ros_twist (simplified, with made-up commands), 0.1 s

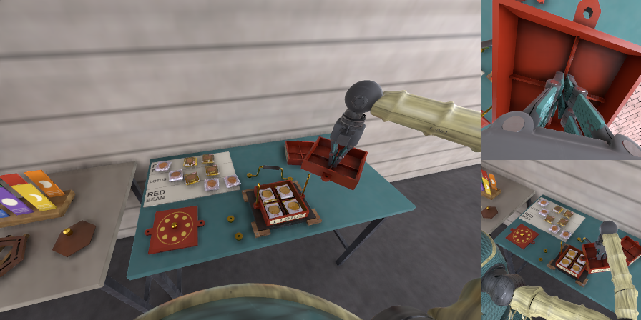R 564 -438 260, 1 -1 -100, -71 -70 0, 4. Base. Head -10 41. Camera 133 -16 694, 74 -13 -66, -17 -98 0

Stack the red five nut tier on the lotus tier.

twist: {linear: {x: -0.011, y: 0.180, z: 0.052}, angular: {x: 0.06, y: -0.05, z: -0.70}}
gripper: {position: 0.000}
cmd_vel: {linear: {x: 0.000, y: 0.000}, angular: {z: 0.00}}
head: {pan: 0.00, tilt: 0.00}
